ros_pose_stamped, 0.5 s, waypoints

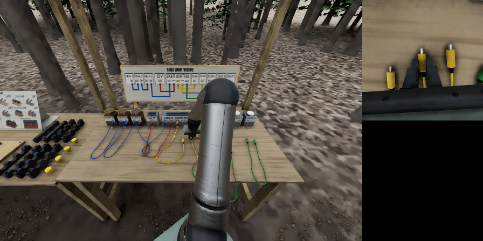R 494 -293 16, 24 -11 -97, -41 -91 0, 12. Head -33 39. Camera 5 104 665, 65 -42 -63, -54 -84 0
pose: {position: {x: 0.4942, y: -0.2929, z: 0.0158}, orientation: {x: 0.969, y: -0.209, z: 0.128, w: 0.028}}
gripper: {position: 0.0116}
head: {pan: -0.572, tilt: 0.678}

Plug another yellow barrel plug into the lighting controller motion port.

pose: {position: {x: 0.5163, y: -0.2949, z: 0.0408}, orientation: {x: 0.970, y: -0.205, z: 0.130, w: 0.029}}
gripper: {position: 0.0004}
head: {pan: -0.574, tilt: 0.678}
